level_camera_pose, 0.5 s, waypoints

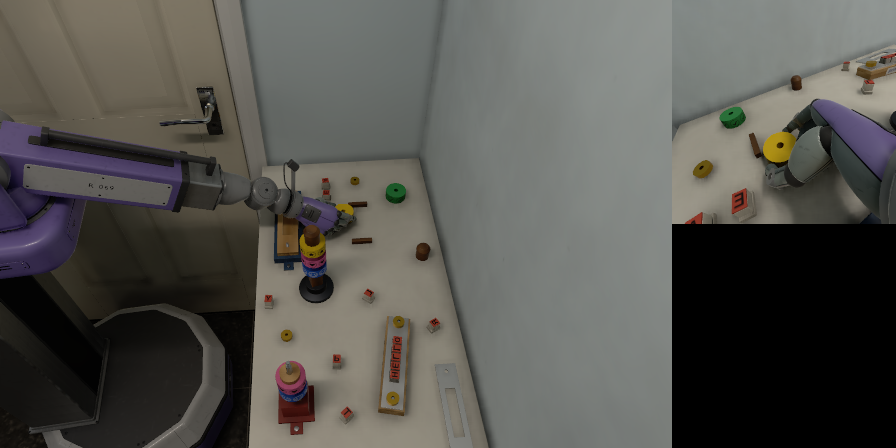R 1 961 834, 48 67 56, 76 0 -65, 29, tips 15 14 122, 15 80 123, 6 36 87, -8 31 78, -18 32 70. Base. Camera 982, -1 77 64, 100 2 0
R500740458548567556576500435029t500500500i500500500m500500500r500500500l500500500 B500500500

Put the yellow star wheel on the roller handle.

R500740459548568556576500435012t501509499i501484500m500498496r500499496l502499496 B499500500
